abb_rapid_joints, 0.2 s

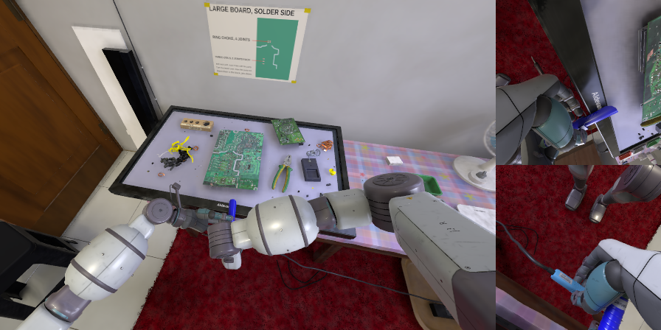R joints 86 21 -109 108 40 -76 -71, 470 40 521, 68 -9 -72, -72 10 -69, 13, tips 20 42 152, 28 75 154, 6 76 155. L joints 31 37 -26 103 84 -65 104, 524 72 611, -2 -100 0, -1 0 100, 27, tips 21 -36 153, 30 -85 154, 6 -83 155. Torso joints 379. Base. Head 0 52. Camera 227 0 1323, 62 0 -78, 0 -100 0
T_ROB_R: MoveAbsJ [85.8,20.6,-109.3,108.1,40.2,-76.0,-71.1], vmax, fine, tool0;
T_ROB_R: g_MoveTo 12.9;
T_ROB_R: Set_thumb [19.7,42.1,152.4];
T_ROB_R: Set_index [28.4,74.6,153.9];
T_ROB_R: Set_middle [6.4,76.1,154.8];
T_ROB_L: MoveAbsJ [31.2,37.5,-26.4,103.5,84.1,-64.7,103.5], vmax, fine, tool0;
T_ROB_L: g_MoveTo 27.5;
T_ROB_L: Set_thumb [20.7,-36.4,152.7];
T_ROB_L: Set_index [29.5,-85.2,154.4];
T_ROB_L: Set_middle [5.9,-83.3,155.0];
Set_torso [379.2];
Set_base [0.0,0.0,0.0];
Set_head [-0.1,51.7];

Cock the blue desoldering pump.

T_ROB_R: MoveAbsJ [86.3,20.9,-107.9,106.3,44.8,-74.8,-73.6], vmax, fine, tool0;
T_ROB_R: g_MoveTo 0.0;
T_ROB_R: Set_thumb [24.0,71.2,140.9];
T_ROB_R: Set_index [29.2,55.6,146.6];
T_ROB_R: Set_middle [6.7,64.4,149.7];
T_ROB_L: MoveAbsJ [31.3,37.4,-26.5,103.3,84.1,-64.7,103.5], vmax, fine, tool0;
T_ROB_L: g_MoveTo 25.4;
T_ROB_L: Set_thumb [21.0,-36.8,152.6];
T_ROB_L: Set_index [29.5,-83.1,154.4];
T_ROB_L: Set_middle [5.9,-80.8,154.5];
Set_base [-0.1,-0.1,0.0];
